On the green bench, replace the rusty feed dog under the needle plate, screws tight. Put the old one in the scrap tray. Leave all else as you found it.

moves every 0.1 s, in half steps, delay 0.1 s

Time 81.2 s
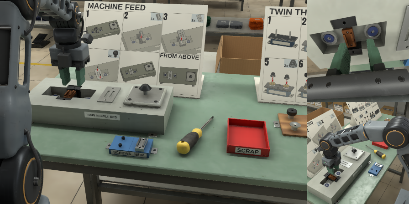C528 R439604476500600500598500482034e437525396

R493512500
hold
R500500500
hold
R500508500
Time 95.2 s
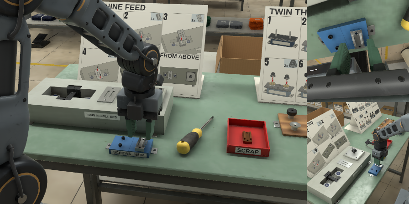C528 R492615423500600500597500476034e448515369

hold
R501512502500498500500
R502526499500496500500
R502534499
R500530500
R500522500
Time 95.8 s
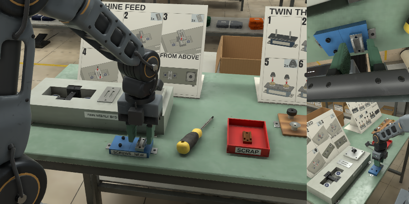C528 R492619423500600500597500478034e450516371

R500512500
hold
hold
R500500500500500500466
hold
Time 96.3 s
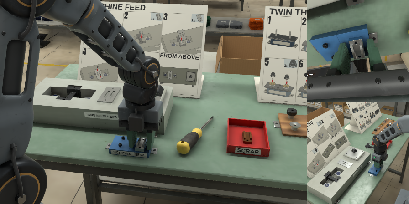C528 R492622423500600500597500478034e451517373

hold
hold
hold
hold
R500496500
R500480500
